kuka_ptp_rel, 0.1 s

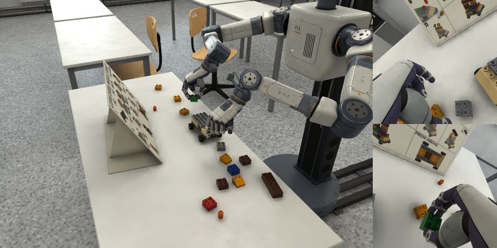R joints 74 32 -79 105 40 -101 95, 578 -132 850, 0 0 -100, 87 -50 0, 26, tips 15 26 124, 24 67 125, 6 67 125, -10 40 59, -21 40 53. L joints 59 39 -59 102 40 -81 53, 615 171 846, 0 -1 -100, -100 -1 0, 49, tips 15 -3 124, 15 -91 125, 6 -44 74, -10 -41 66, -21 -39 59. Torso joints 601. Base. Camera 1066 959 1455, -32 -78 -53, -92 39 -2

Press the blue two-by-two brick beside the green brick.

R: PTP_REL {A1 0.38, A2 -2.80, A3 0.00, A4 -1.95, A5 -0.12, A6 2.81, A7 -3.95}
R: GRIP(10.6)
L: PTP_REL {A1 -1.06, A2 2.87, A3 1.05, A4 -0.51, A5 1.26, A6 2.22, A7 -2.31}
L: GRIP(48.6)
